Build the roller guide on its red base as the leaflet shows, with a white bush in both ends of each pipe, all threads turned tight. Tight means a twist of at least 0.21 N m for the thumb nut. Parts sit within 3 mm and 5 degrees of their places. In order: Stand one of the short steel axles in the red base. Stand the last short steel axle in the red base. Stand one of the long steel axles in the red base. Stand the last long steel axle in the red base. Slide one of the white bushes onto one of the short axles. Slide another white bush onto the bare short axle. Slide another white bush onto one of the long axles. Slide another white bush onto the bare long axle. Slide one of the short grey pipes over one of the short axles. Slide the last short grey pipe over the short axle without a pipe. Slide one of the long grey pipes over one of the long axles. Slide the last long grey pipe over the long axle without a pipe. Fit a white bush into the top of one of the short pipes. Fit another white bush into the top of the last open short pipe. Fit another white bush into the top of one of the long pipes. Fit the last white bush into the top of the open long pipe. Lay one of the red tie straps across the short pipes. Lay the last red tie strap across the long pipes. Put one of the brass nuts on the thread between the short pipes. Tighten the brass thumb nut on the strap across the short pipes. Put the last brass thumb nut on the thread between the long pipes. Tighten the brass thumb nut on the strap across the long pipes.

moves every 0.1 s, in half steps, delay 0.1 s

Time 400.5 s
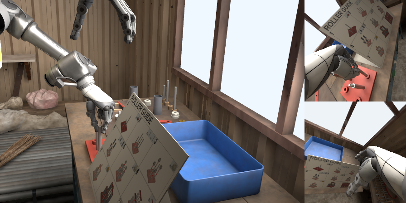C519 R472525430500600500600500492104t509490633i525612635m507613635r489613631e388513381 L460612493500600500408500538000t517460634i517438635m507451568r489453560e424585588

Lt501486495
Lt501486495
L498498504t501486495
L499498506t501486495
Lt501486495
Lt501486496
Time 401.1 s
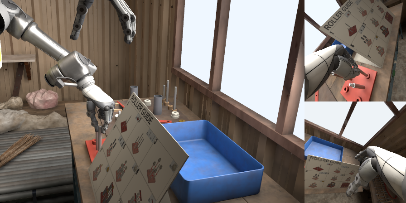C519 R472525430500600500600500492104t509490633i525612635m507613635r489613631e388513381 L460612494500600500408500538000t517460634i517438635m507451568r489453560e424586589

Lt501486496
Lt501486495
L496498502500498496500t501486495
L492500505497498490500t501486495
L492502505495500490500t501486495
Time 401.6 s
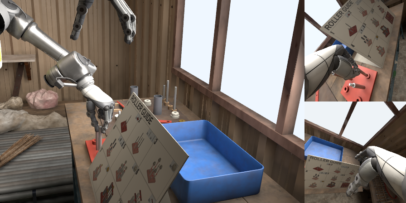C519 R472525430500600500600500492104t509490633i525612635m507613635r489613631e388513381 L459613494503600499407503538000t517460634i517438635m507451568r489453560e423586589

L496504504t501486495
L498504502t501486495
L498506502t501486495
L498508502t501486495
L498508502t501486495
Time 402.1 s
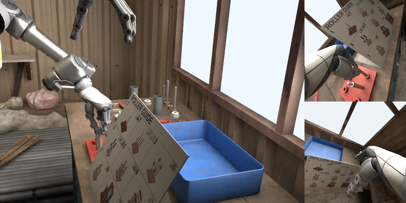C519 R472525430500600500600500492104t509490633i525612635m507613635r489613631e388513381 L459614494505600498408505538000t517460634i517438635m507451568r489453560e422588590

L498508502t501486495
L496508502t501486495
L496506502t501486495
L498506502t501486495
L498506502t500493498i501507498
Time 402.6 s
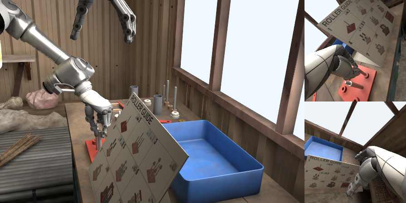C519 R472525430500600500600500492104t509490633i525612635m507613635r489613631e388513381 L459617494505600498408505538000t517460634i517438635m507451568r489453560e421589591

L498500502t500500501i500501500
Lt500501500i500499500
hold
Lt500500499i500499499
Lt500501500i500499500
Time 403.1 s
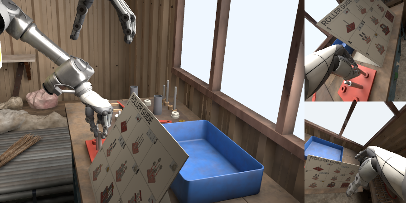C519 R472525430500600500600500492104t509490633i525612635m507613635r489613631e388513381 L459618494505600498408505538003t516462634i517436636m507451567r489453560e421589591

Lt499505500i499495500m500500501
Lt499507500i499494500m500500502r500502505
Lm500502508r500501505
Lm500501505r500501506
L498492502m500501507r500501505e506492499
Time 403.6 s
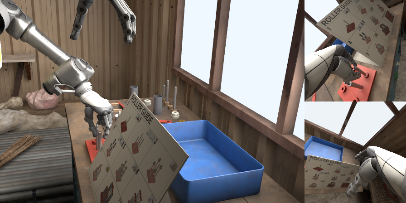C519 R472525430500600500600500492104t509490633i525612635m507613635r489613631e388513381 L459617494505600498408505538012t515469634i516430635m507453572r489454565e421589591

L498476502m499500505r500502505e512486499
L498458504m499500506r500502504e516482497
L499442510m500500502e518476498
L502438526m500500502e517474513
L509446555e511476541
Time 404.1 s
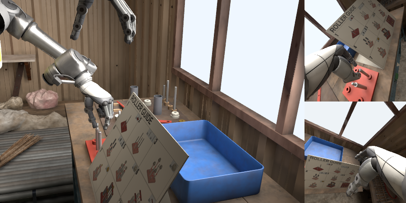C519 R472525430500600500600500492104t509490633i525612635m507613635r489613631e388513381 L459608495505600497408506538012t515470634i516429635m507453579r489457571e424586591

L515458583e504482568
L519474601e493486585
L521486607500498502500e484486592
L525492606
L525496606
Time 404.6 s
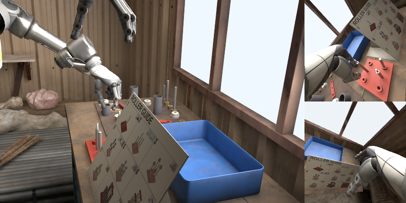C519 R472525430500600500600500492104t509490633i525612635m507613635r489613631e388513381 L465600519504600497407505537012t515470634i516429635m507454580r489457571e423581610

L527498608502500502500
L529500608
L531500608
L531500608500498500500e463468579
L533500606
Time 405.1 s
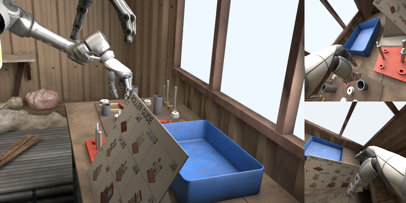C519 R472525430500600500600500492104t509490633i525612635m507613635r489613631e388513381 L473600548503600498407504537012t515470634i516429635m507454580r489457571e413576635

L533500606
L535498603
L537498603502498502500
L541498603
L541500603
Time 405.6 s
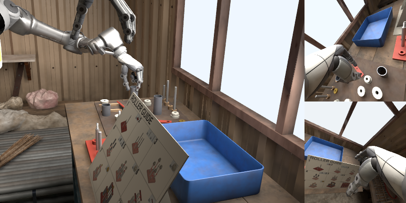C519 R472525430500600500600500492104t509490633i525612635m507613635r489613631e388513381 L483600576502600499407503536012t515470634i516429635m507454580r489457571e403567653

L541500603
L543498601
L545498601500498500500
L547498600
L548498598
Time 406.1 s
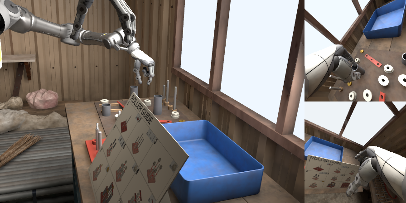C519 R472525430500600500600500492104t509490633i525612635m507613635r489613631e388513381 L495600604502600499407502536012t515470634i516429635m507454580r489457571e397558661

L548500596502500500500
L550500596502498500500
L552500596502498500500
L552506594
L550514588
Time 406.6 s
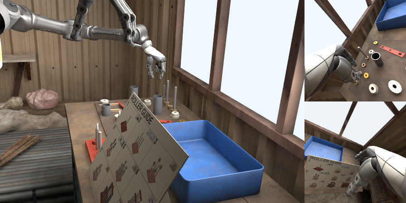C519 R472525431500600500600500492104t509490633i525612635m507613635r489613631e388513381 L510601630501600499406501535012t515470634i516429635m507454580r489457571e399553661

L547526580502498500500
L540536565
L523538538
L507530515
L498514504
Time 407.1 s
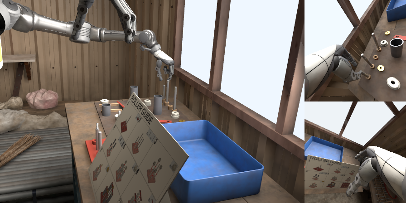C519 R472525431500600500600500492104t509490633i525612635m507613635r489613631e388513381 L520610647500600499406501535012t515470634i516429635m507454580r489457571e409554653

L496502498502500500500
hold
L498500498
L500506498
L500518496
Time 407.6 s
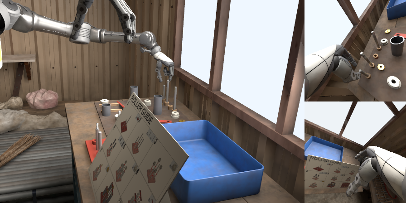C519 R472525431500600500600500492104t509490633i525612635m507613635r489613631e388513381 L520611648500600500406500534012t515470634i516429635m507454580r489457571e409555653

L498532496t500497500i500503500
L496540498t501495500i501505500e511512485
L496534498
L498518498t501496500i501505500
Lt501496500i500505500
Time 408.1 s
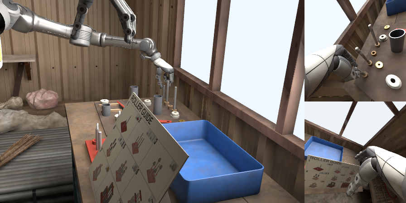C519 R472525431500600500600500492104t509490633i525612635m507613635r489613631e388513381 L520620647500600500406500535006t516465634i517433635m507453580r489457571e410557651

Lt501496500i500505500
Lt501496500i500505500
Lt500498499i500503499
Lt500493497i501508497m500500498r500500499
Lt501488496i502512495m500500496r500500497
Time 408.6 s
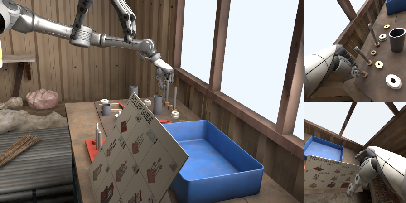C519 R472525431500600500600500492104t509490633i525612635m507613635r489613631e388513381 L521620647500600500406500535001t516463634i517438636m507453580r489457571e410558650

Lt501486495i502513495
L496496496t501486495m500500497r500500497
Lt501486496m500500497r500500497
Lt501486496m500500497r500500497
Lt501486496m500500497r500499497
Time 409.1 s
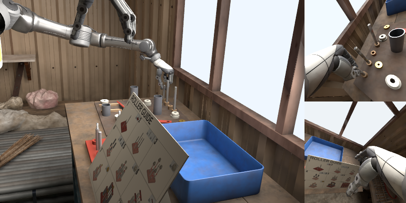C519 R472525431500600500600500492104t509490633i525612635m507613635r489613631e388513381 L520620647500600500406500534000t517462634i517439635m507453575r489457566e410558650

Lt501486496m500500497r500499497
L498496498t501486495m500500497r500499497
L498486498t501486495m500500497r500499497
L498474498t501486495m500500497
L496456498t501487495m500499497r500499498
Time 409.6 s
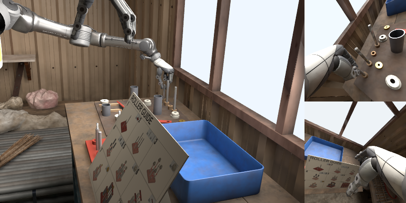C519 R472525431500600500600500492104t509490633i525612635m507613635r489613631e388513381 L520618647500600500406500534000t517461634i517439635m507453570r489455562e410558651

L496442498t501487496r500498499
L491440489t501487496
L484448473t501487496
L472458452t501486496
L460468429t501486496
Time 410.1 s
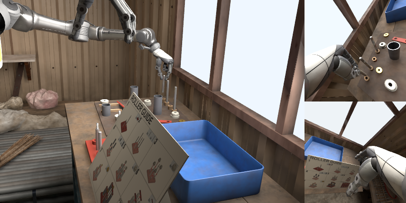C519 R472525431500600500600500492104t509490633i525612635m507613635r489613631e388513381 L518605642501600500406500534000t517462634i517439635m507452568r489453560e408552655

L453478416t501486495
L448486408t501487495
L448492404500502502500t501487495
L448498404t500487496
L448500404t500487496
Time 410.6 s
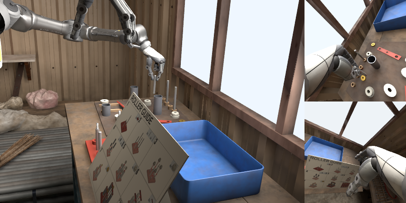C519 R472525431500600500600500492104t509490633i525612635m507613635r489613631e388513381 L506601619500600501406500535000t517462634i517439635m507452568r489453560e400553660

L448500404t500487496e501516494
L448498404t500486496
L448498404t500486496
L448498406t500486495
L450498406t500487495
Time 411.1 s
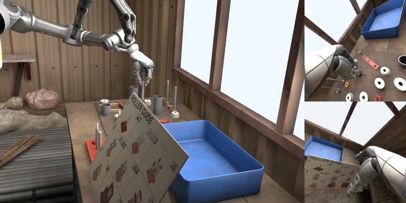C519 R472525430500600500600500492104t509490633i525612635m507613635r489613631e388513381 L492601593500600501406500535000t517461634i517439635m507452568r489453560e400559659

L448500406t500487495
L448500406t500487495
L448498406t500487496
L448498406t500487496
L450498406t500487496
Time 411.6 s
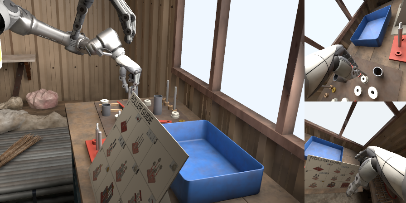C519 R472525430500600500600500492104t509490633i525612635m507613635r489613631e388513381 L478601567500600501406500535000t517462634i517439635m507452568r489453560e405567650

L450498406t500486496
L448500406t500486496e537526437
L448500406t500486496
L448500408498502500500t500487495
L448504408t500487495
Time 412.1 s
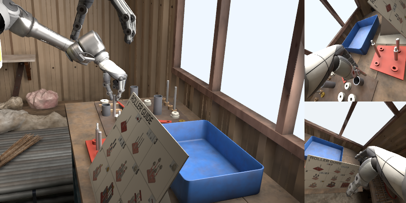C519 R472525430500600500600500492104t509490633i525612635m507613635r489613631e388513381 L465601541500600501406500535000t517461634i517439635m507452568r489453560e415576633

L450510410t500487495
L453518416t500487496
L460530431t500487496e509526437
L472538452t500487496
L484536475t500486496
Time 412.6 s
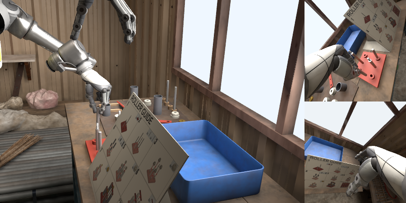C519 R472525430500600500600500492104t509490633i525612635m507613635r489613631e388513381 L453607519500600500407500536000t517462634i517439635m507452568r489453560e420584613

L491530493t500486496
L496518500t500486495
Lt500487495
Lt500487495
Lt500487495
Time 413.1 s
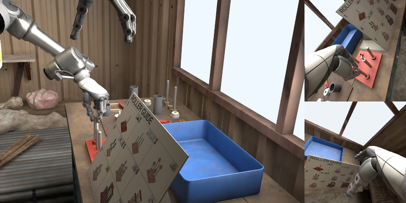C519 R472525430500600500600500492104t509490633i525612635m507613635r489613631e388513381 L452613516500600500407500536000t517461634i517439635m507452568r489453560e418588610

Lt500487496
Lt500487496
L496498504t500487496
L498498504t500486496
L498498504t500486496
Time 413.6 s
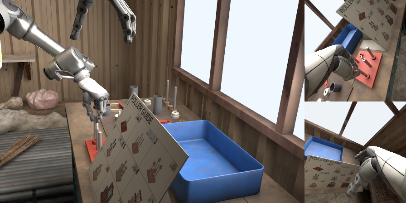C519 R472525430500600500600500492104t509490633i525612635m507613635r489613631e388513381 L452613517500600500407500536000t517462634i517439635m507452568r489453560e418588611

Lt500486496
Lt500486495
Lt500487495
L496500502500500498500t500487495
L494504504500500496500t500487495
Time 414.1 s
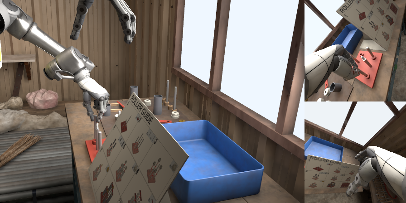C519 R472525430500600500600500492104t509490633i525612635m507613635r489613631e388513381 L452613517500600500407500536000t517461634i517439635m507452568r489453560e418588611

L492506505500500496500t500487496
L494508504t500487496
L498508502t500487496
L500508502t500486496
L498508502t500486496
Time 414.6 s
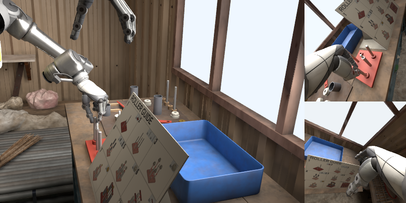C519 R472525430500600500600500492104t509490633i525612635m507613635r489613631e388513381 L452615517502600500407502536000t517461634i517439635m507452568r489453560e416589612

L496512502t500487496
L498498502t499487495
L498494502500500500500t499487495
L500496502t499487495
Lt499487496
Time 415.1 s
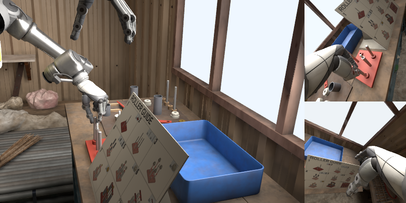C519 R472526430500600500600500492104t509490633i525612635m507613635r489613631e388513381 L452615517502600500407502536000t517461634i517439635m507452568r489453560e416589612

Lt499487496
Lt499487496
L496500502t499486496
L498504502498500498500t499486495
L498506502t499487495
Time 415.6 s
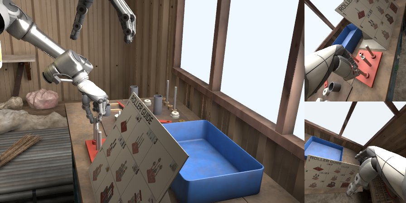C519 R472525430500600500600500492104t509490633i525612635m507613635r489613631e388513381 L451615517503600500407503536000t517461634i517439635m507452568r489453560e416589612

L496508502t499487495
L496512502t499487496
L498498502t499487496
Lt499488496
Lt499487496
